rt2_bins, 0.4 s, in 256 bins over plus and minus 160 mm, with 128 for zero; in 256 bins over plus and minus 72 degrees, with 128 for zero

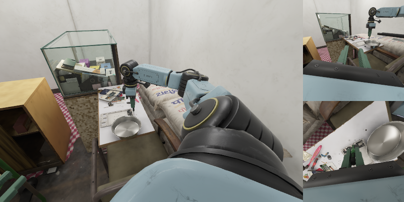R 410 -565 805, 0 1 -100, -45 89 1, 12. L 458 -69 873, 27 -96 0, -93 -26 -26, 30. Camera 59 -79 1236, 36 -74 -57, -90 -44 0

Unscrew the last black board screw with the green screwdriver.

0 130 129 125 128 128 128 254 128 128 128 128 128 128 184
